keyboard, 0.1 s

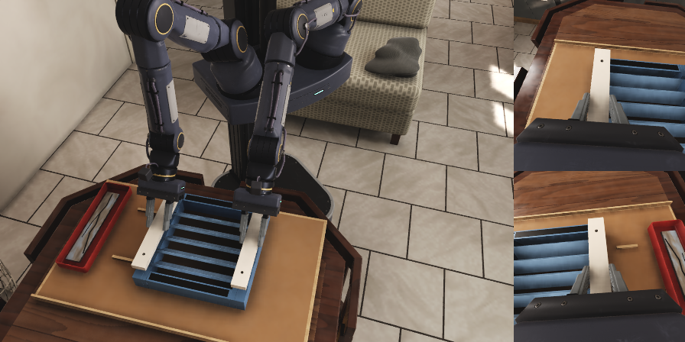R -271 904 635, -15 78 -61, -97 0 24, 35. L -28 892 577, -16 75 -65, -97 0 24, 35. Base. Camera 1749, -1 74 67, 100 2 0

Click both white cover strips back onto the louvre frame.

R> x35 L> a1 f1 x9
